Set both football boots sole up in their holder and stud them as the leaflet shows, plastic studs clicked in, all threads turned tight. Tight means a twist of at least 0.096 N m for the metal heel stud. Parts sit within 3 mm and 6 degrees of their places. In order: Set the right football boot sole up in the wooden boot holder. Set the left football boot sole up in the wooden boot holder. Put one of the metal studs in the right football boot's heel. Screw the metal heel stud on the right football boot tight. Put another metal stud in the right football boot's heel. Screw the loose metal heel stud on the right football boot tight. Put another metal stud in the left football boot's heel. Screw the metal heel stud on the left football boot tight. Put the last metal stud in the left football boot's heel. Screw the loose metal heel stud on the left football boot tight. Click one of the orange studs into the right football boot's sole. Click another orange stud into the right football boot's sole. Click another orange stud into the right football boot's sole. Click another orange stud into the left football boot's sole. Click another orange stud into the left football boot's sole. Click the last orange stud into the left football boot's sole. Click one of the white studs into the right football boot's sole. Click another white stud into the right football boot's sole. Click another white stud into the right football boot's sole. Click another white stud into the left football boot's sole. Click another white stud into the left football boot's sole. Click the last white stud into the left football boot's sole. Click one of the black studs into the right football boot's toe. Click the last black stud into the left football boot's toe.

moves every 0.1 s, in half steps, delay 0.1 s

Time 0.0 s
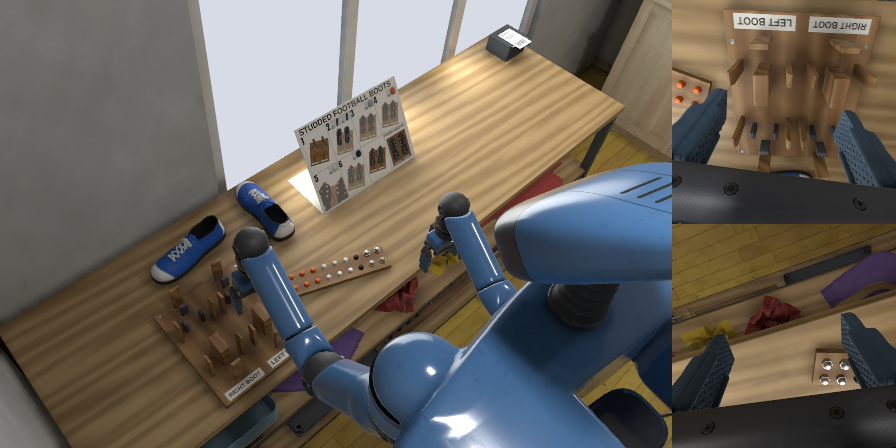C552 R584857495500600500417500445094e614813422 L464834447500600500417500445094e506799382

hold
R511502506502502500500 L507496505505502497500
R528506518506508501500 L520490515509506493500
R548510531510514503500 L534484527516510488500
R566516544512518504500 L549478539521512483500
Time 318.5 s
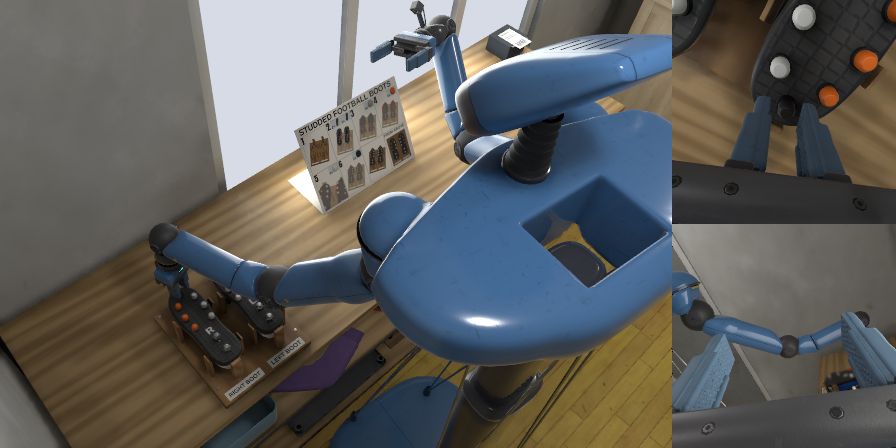C552 R541738556436487424424524560094e599786535 L409864472500600500454500411026e479799434

L563480525500518500500
L578490534500522500500
L590498537500524498500
L595500538500526498500
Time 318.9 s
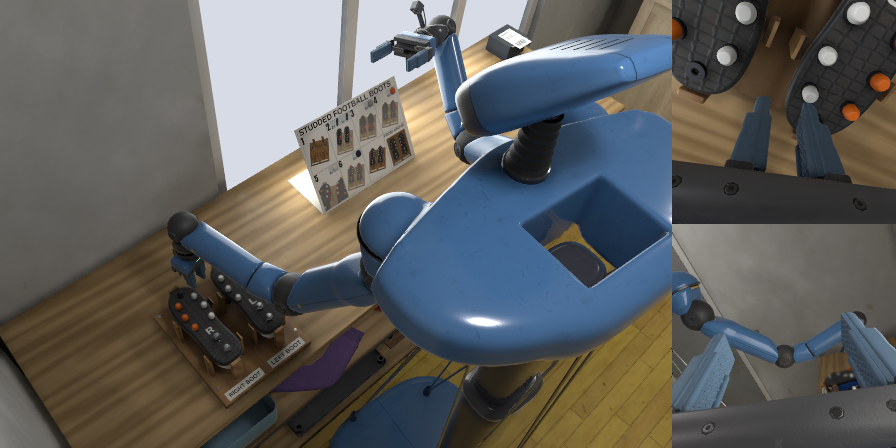C552 R541738556436487424424524560094e599786535 L422860478500600500443500418026e489806434

L595502540500526500500
L595502540500526500500
L595502538498526498500
L595504540500526498500
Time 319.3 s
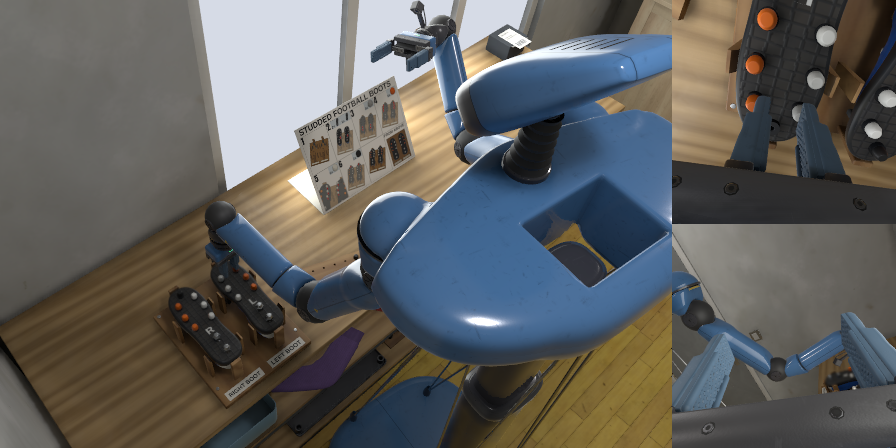C552 R541738556436487424424524560094e599786535 L443860486500600500428500431026e502812433

L595508540500524500500
L593514538500524500500
L592520538500526498500
L591524540500526498500
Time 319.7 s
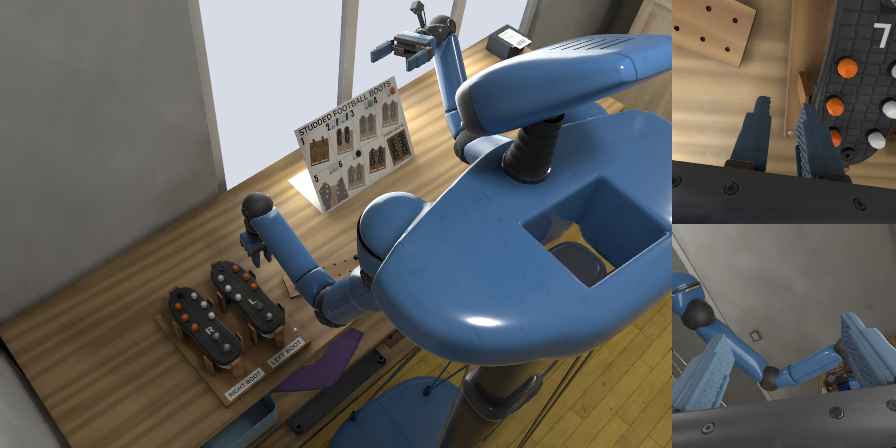C552 R541738556436487424424524560094e599786535 L465862495499600500416499446026e512816432

L592528538500524498500
L590532537500524500500
L592532538500524500500
L592530538502524498500
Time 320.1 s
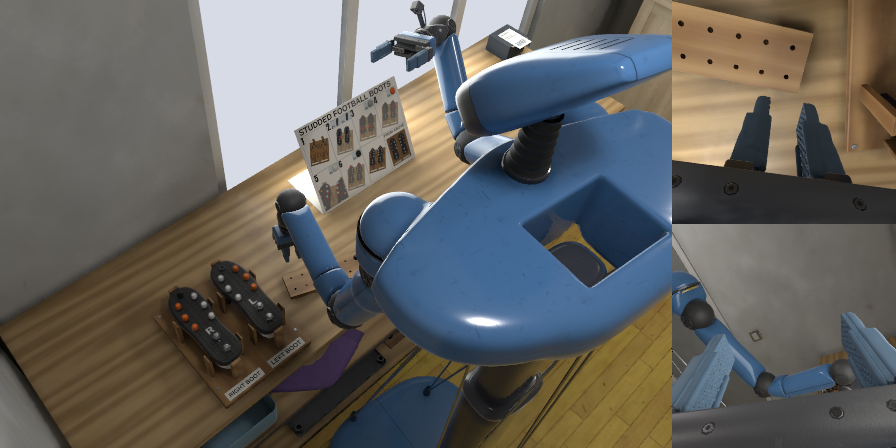C552 R541738556436487424424524560094e599786535 L485868504500600499407499463026e520817432

L590532537502526498500
L589532539500526500500
L591530540500524500500
L590530537500524498500
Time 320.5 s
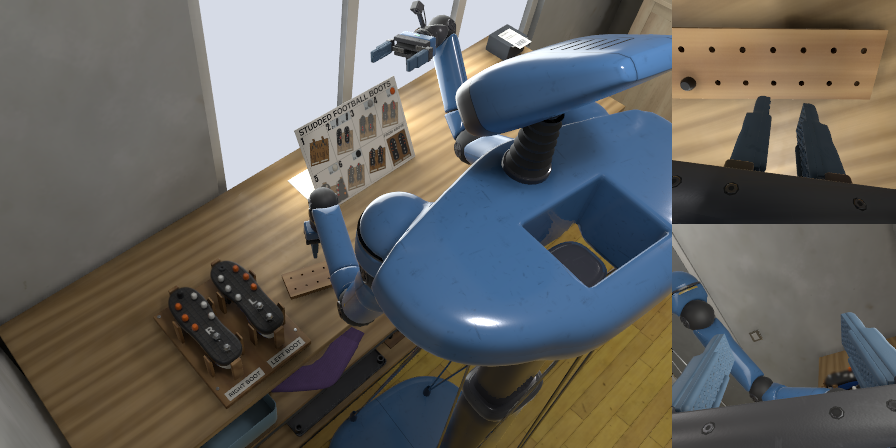C552 R541738556436487424424524560094e599786535 L505875512499600499402499482026e525817435

L584534535500522498500
L574536533502520498500
L559534525502516498500
L542530516502512500500
